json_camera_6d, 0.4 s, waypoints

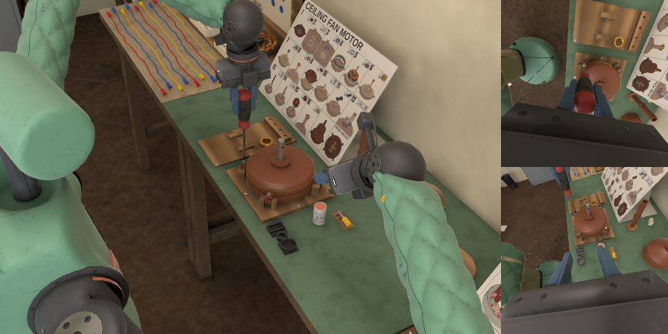R 154 13 1093, -34 5 94, 90 -29 34, 46. L -16 -138 1316, 0 75 66, 93 -25 28, 29. Camera 963, -1 -76 -65
{"right": {"position": [0.154, 0.013, 1.093], "rotation": [-0.288, -0.956, -0.058, 0.896, -0.291, 0.336], "gripper": 0.046}, "left": {"position": [-0.016, -0.138, 1.316], "rotation": [-0.376, -0.611, 0.697, 0.927, -0.250, 0.280], "gripper": 0.029}}

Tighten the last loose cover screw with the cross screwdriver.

{"right": {"position": [0.155, 0.013, 1.093], "rotation": [-0.288, -0.956, -0.056, 0.896, -0.289, 0.337], "gripper": 0.046}, "left": {"position": [-0.015, -0.134, 1.318], "rotation": [0.025, -0.660, 0.751, 1.000, 0.013, -0.022], "gripper": 0.000}}
